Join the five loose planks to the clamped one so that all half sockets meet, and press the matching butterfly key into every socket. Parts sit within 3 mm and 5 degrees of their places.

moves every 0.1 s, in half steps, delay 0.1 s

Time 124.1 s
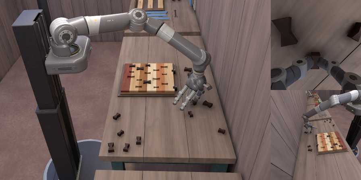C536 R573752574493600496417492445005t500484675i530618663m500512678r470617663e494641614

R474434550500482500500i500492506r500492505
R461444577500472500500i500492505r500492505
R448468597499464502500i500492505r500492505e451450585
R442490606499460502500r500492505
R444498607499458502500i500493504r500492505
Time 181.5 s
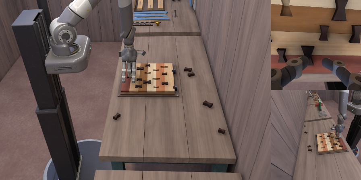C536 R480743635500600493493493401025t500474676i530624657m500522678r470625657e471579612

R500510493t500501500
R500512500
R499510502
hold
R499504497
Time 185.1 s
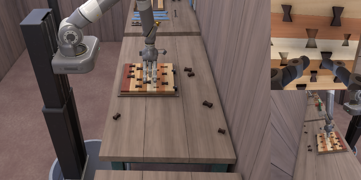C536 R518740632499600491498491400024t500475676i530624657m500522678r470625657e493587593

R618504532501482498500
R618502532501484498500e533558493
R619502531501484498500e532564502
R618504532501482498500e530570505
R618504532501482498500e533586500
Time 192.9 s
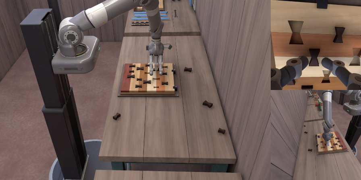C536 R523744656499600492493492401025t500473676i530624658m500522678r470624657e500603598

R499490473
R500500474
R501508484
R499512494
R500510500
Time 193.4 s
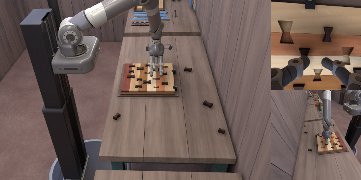C536 R523744651499600493493493400023t500475676i530624658m500522678r470624657e500601595

R499508502
hold
hold
R509492501500494500500t500493500m500506500
R524480504500484500500t500483500m500514500
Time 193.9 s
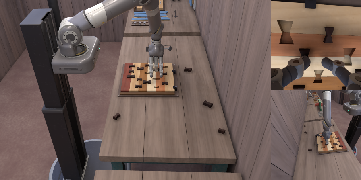C536 R524744652500600493495493400024t500476676i530624658m500522678r470624657e500602595

R551482510500466500500t500480500m500518500
R575492516500450500500t500486500
R589500521500440500500
R593500523500436500500r500500499
R594500521503436499500
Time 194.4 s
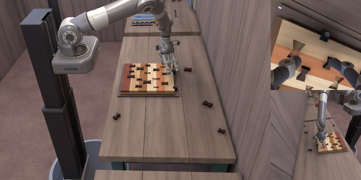C536 R544742656502600493542493409059t500458676i530624657m500540678r470624658e505613591

R597500521503436499500r500501499
R597500521501436498500r500505496
R595502522501438498500r500505496
R589508521503440499500r500503497
R579516519503446499500
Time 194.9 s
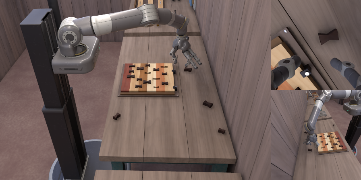C536 R570743662503600497586496449059t500458676i530624657m500540678r470625657e509634595

R558526514502462497500
R534530510501478496500r500503497
R516518506499490497500
hold
R500500500
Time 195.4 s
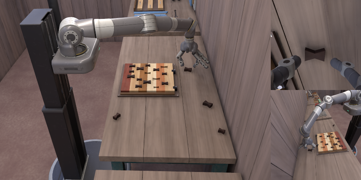C536 R579748664504600498595495468059t500458676i530624657m500540678r470622659e508645602

R499500502501500498500
hold
R500502500
R500514500
R497528501
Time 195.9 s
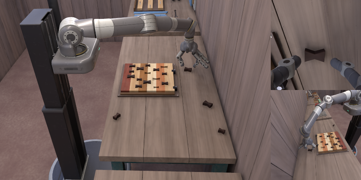C536 R579749664505600498594495468059t500458676i530624657m500540678r470623659e508646602

R498532503
R499526502
R500516500
hold
hold
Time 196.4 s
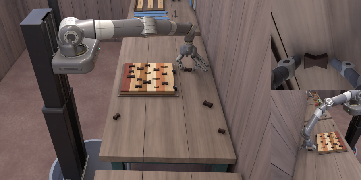C536 R579755664505600498595495468059t500458676i530624657m500540678r470623659e507650603

hold
R499498497t500505500m500495500r500502498
hold
hold
Rt500505500m500495500
Rt500505500m500495500
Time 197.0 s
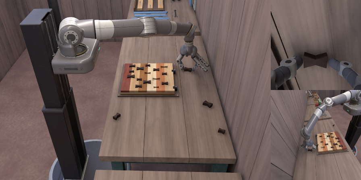C536 R579755664505600498594495468050t500462676i530624657m500535678r470622660e507650603

Rt500505500
R500498500t500505500m500495500
Rt500502499m500496499
Rt500505499i500497503m500490498r500499500
R500500500t500508498i500492506m500486496r500495504
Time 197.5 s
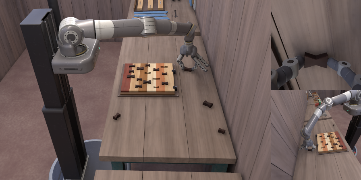C536 R579754664505600498594495468044t500465676i530624658m500533678r470621661e507649603

R497486501i500491508r500492506
R493462500t500510498i500492506m500486497r500494505
R476442501500496500500i500492506m500487497r500496503
R448438502500490500500i500492505r500498501
R425446505500486500500t500509498i500492505
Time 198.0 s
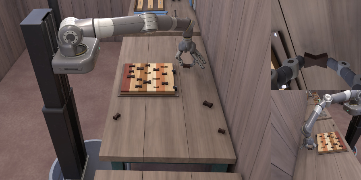C536 R573744664506600499596494471043t500466676i530611668m500532678r470610669e509638596

R403468505499482502500i500492505m500486496
R391488505499480502500i500492505r500496502
R389502505501480503500i500492504r500494503
R393510506501480503500
R420520505499484502500r500494503
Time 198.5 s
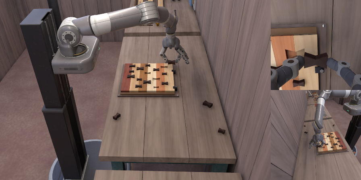C536 R544741666506600500599494489043t500466676i530599674m500532678r470603672e508623587

R450526503499490502500i500496502r500494503
R477518502
Rr500495502
hold
hold
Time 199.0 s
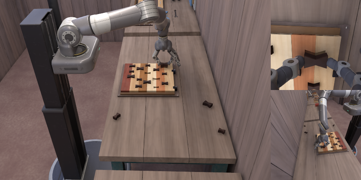C536 R538744667506600500600494493043t500466676i530595676m500532678r470596676e508623587

R499506502
R500510500
R500510500
R500508500
R498508499
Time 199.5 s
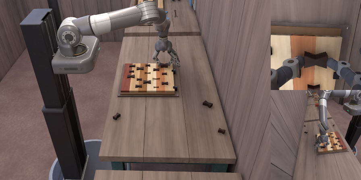C536 R538746667505600499600495493043t500466676i530595676m500532678r470595676e508624587

R500506500
R500504500
hold
hold
Rt500507499m500490498
Rt500502499m500496499
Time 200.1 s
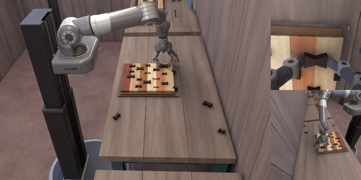C536 R538747667505600500600495493043t500465676i530595676m500532678r470595676e508625588

Rt500499500m500501500
Rt500498500m500502500
Rt500497500m500503500
Rt500496500m500504500
Rt500494500i500514492m500505500r500514493
Rt500496500i500522487r500520489
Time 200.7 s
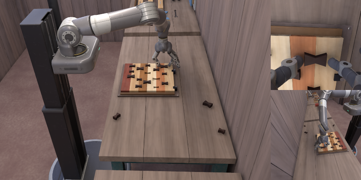C536 R538747667505600500600495493052t500461676i530597675m500537678r470597675e508625588

Ri500523485r500522486
Ri500516489r500515489
R500498500i500510492r500511491
R503490499r500507494
R508482498i500502498
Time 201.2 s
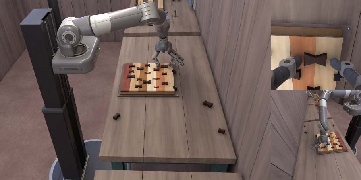C536 R538746667506600500600494493057t500459676i530622659m500539678r470622659e508624587

R521480497i500503497
R535482497i500504496r500501499
R544490498
R543500497i500505496
R526508498i500503497r500501500
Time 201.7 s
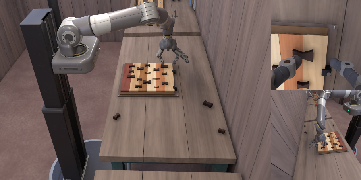C536 R547743666505600500600495493057t500459676i530622660m500539678r470624657e509626587

R509510501i500503497
R500510500
R500508500
R501506498
hold
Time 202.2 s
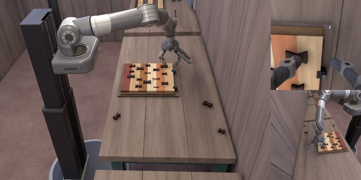C536 R548745666505600500600495493057t500459676i530625657m500539678r470625657e509628588

Rt500499500
hold
R501502496t500504500m500496500
R506492484501508498500t500512500m500488500
R514480468501520498500m500488500
R527482441504540498500t500512500m500489500
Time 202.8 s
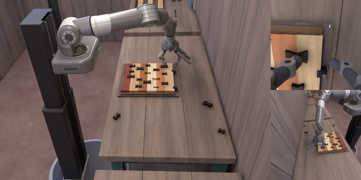C536 R549744664505600500599495488045t500464676i530625657m500533678r470625657e509625585

R539492416507556497500t500503500i500499501m500496499r500499501
R546498401507566497500t500502500i500500501m500497500r500499500
R549498398507568497500t500501500m500497500
R546500398505568496500t500505499i500496503m500492498r500497502
R547500397503570495500t500501500i500499500m500499500r500501499
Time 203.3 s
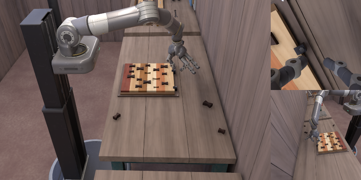C536 R560742640509600501577494436030t500471676i530625657m500524678r470623658e507617570

R549500398503570495500t500505499i500499500m500495498r500499501
R549500398503568495500t500500501m500503501r500502499
R547500397502568494500i500503497
R547500397500570493500i500503497
R549500398498570492500
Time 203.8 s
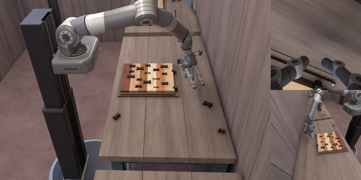C536 R573742611513599497520494402026t500474676i530617664m500523678r470625657e504612563

R549498401498568492500
R546500401497568493500i500506495
R547502399496568492500i500506495
R546506406494564494500
R543514413496558495500i500505496
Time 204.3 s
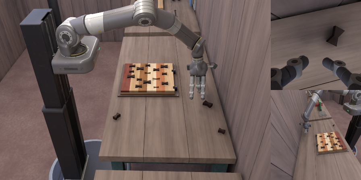C536 R586742582514598485455493411027t500473676i530618663m500524678r470625657e505615562

R530526436496544495500i500505496
R517530463497526498500i500505496
R506520487498510499500i500504496
R501506498498502499500i500503497
hold
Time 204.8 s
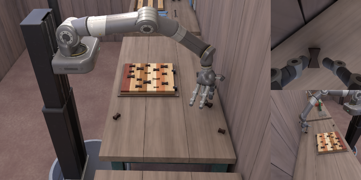C536 R592748570511597479431492428027t500473676i530623659m500524678r470625657e507623563

hold
R500516500
R500530500500498500500
R499534502
R500526500
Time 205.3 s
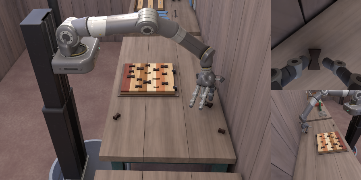C536 R592752570511597479431492428027t500473676i530624657m500524678r470625657e508627564

R500514500
hold
hold
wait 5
R500498500t500506499m500496500
hold
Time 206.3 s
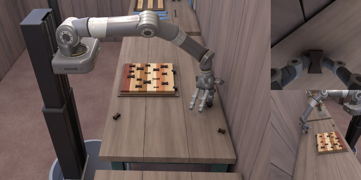C536 R592755570511597479431492428027t500473676i530624657m500524678r470625657e508628564

R499498497m500496500
Rt500505500m500496500
Rt500504500m500496500
Rt500504500m500496500
Rt500504500m500495500
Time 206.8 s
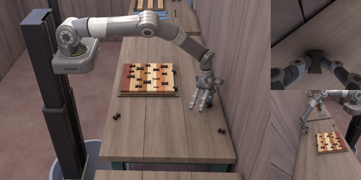C536 R592754570511597479431492428014t500481676i530624657m500518678r470625657e508628564

Rt500502500i500499501m500497499
Rt500504498i500495505m500492497r500497503
Rt500506497i500493506m500489495r500492507
R499488502t500507497i500493506r500491508
R495462504t500508497i500492506m500488495r500491507
R480442516500494500500i500492506r500491507
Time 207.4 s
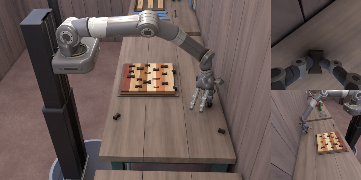C536 R592752570511597479431492428011t500482675i530618663m500516678r470617664e507625563

R456432538500488500500i500492506r500493505
R434444560500482500500t500508497i500492505m500488495r500493505
R418468573500476500500i500492505m500487495r500496502
R408490578499474502500r500497502
R406498577501474503500i500494504
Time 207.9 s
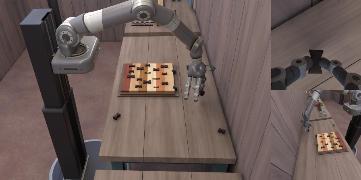C536 R576739584515597481444493418010t500482675i530606671m500516677r470607671e501602567

R406500577501474503500i500495503r500496502
R406500577499474502500r500498501
R406500580499476502500i500499500
R406500580501476503500r500497501
R406502580502474501500i500499500
